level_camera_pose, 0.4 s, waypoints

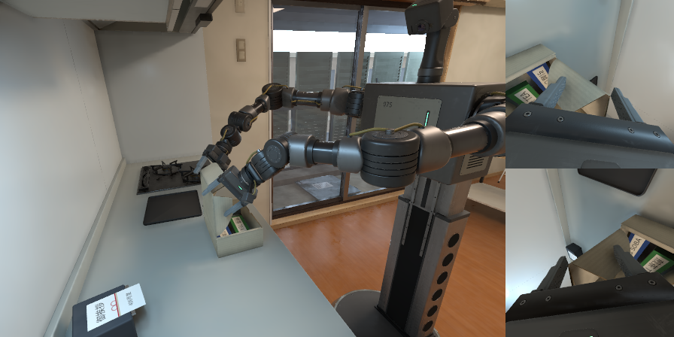R -197 361 894, -48 64 -60, 48 76 43, 85. L -121 360 682, -75 64 16, -65 -76 3, 85. Base. Camera 557, -1 35 94, 100 3 0
R451590474452564440548576543085 L470590420425564516435424503085 B500500500

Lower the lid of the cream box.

R452590471460567437532574559085 L469590423429566523438425525085
